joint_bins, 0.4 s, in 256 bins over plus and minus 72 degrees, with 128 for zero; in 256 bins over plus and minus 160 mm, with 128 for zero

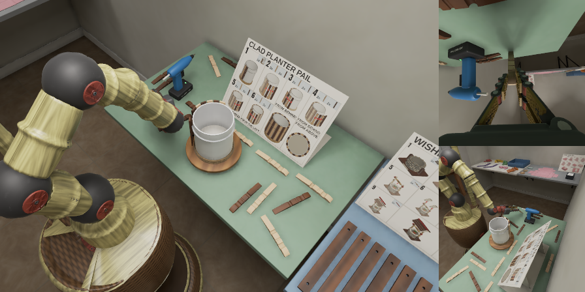R joints -11 -23 73 103 105 54 -151, 444 299 104, 30 85 -43, -94 33 1, 19. Torso joints 126. Base. Camera 23 -472 1001, 40 38 -83, 69 -72 0

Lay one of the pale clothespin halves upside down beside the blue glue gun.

122 133 113 134 107 102 149 34 128 128 128 128
